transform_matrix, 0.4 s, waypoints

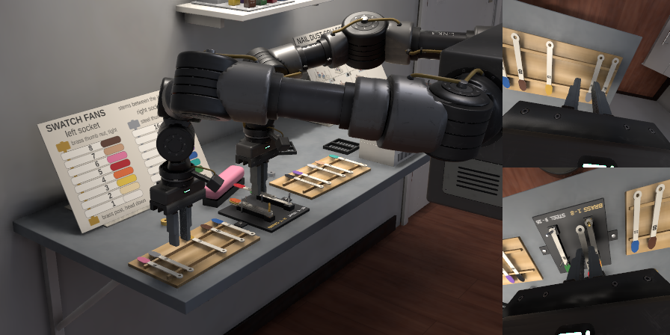R 589 33 71, 0 0 -100, 5 100 0, 9. L 580 318 68, 0 0 -100, 5 100 0, 21. Base. Camera -304 1290 743, 55 -75 -37, -81 -59 0
right matrix: -0.999 0.050 -0.002 0.589 0.050 0.999 0.001 0.033 0.002 0.001 -1.000 0.071; gripper: 0.009
left matrix: -0.999 0.048 0.000 0.580 0.048 0.999 0.003 0.318 0.000 0.003 -1.000 0.068; gripper: 0.021
base: 0.000 0.000 0.000

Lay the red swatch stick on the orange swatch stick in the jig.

right gripper: 0.000
left matrix: -0.999 0.047 -0.002 0.578 0.047 0.999 0.006 0.368 0.003 0.006 -1.000 0.051
